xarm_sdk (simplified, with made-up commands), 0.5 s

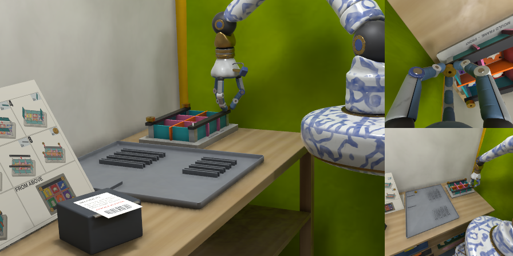R 537 -179 882, -1 0 -100, 86 51 0, 21, tips 0 -16 146, 18 8 146, -17 10 146. Base. Camera -254 1605 1286, 44 -87 -24, -89 -45 -4
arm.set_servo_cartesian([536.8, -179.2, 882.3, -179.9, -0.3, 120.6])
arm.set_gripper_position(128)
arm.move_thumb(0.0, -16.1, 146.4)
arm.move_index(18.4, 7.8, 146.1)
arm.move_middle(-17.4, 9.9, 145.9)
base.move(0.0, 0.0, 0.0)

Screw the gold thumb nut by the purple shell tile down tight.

arm.set_servo_cartesian([540.0, -178.9, 882.6, -179.7, 0.1, 58.7])
arm.set_gripper_position(39)
arm.move_thumb(0.0, -7.9, 142.8)
arm.move_index(5.9, 5.5, 141.1)
arm.move_middle(-10.4, 3.9, 142.0)
base.move(0.1, 0.0, 0.0)
